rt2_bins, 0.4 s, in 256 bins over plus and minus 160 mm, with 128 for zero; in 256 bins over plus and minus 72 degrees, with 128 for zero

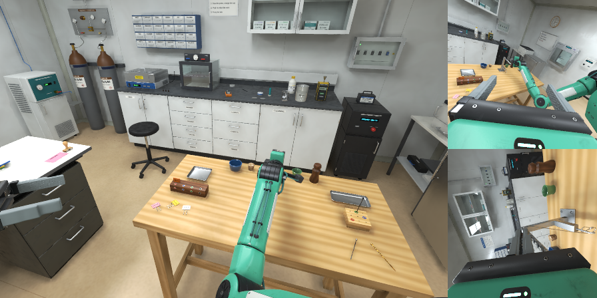R 695 -628 210, 59 -76 -26, -19 18 -97, 4. L 572 81 424, 5 -99 -11, -98 -8 20, 110. Camera 135 -44 704, 76 -42 -50, -49 -87 0

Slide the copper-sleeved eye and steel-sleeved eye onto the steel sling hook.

0 137 136 131 116 135 132 255 128 128 128 128 128 128 0
